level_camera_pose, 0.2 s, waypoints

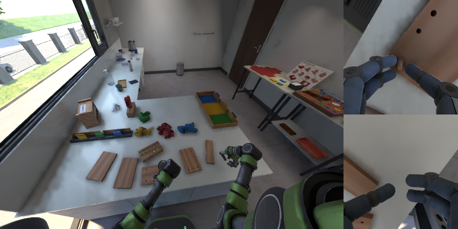R 392 806 361, 1 100 -3, 66 -3 -75, 14, tips 0 -16 130, 12 15 130, -12 14 130. L -43 846 282, 2 100 -6, -65 6 76, 12, tips 0 15 145, 12 -14 146, -12 -13 146. Base. Head -6 43. Camera 1710, 0 69 73, 100 0 0
R598701340501600497566497425014t500500500i500500500m500500500 L489712320502600494435506576012t500500500i500500500m500500500 B500500500 E500500

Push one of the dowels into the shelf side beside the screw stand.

Ri500501501m500499499 L489710320502600494435506576013t500501500m500499500
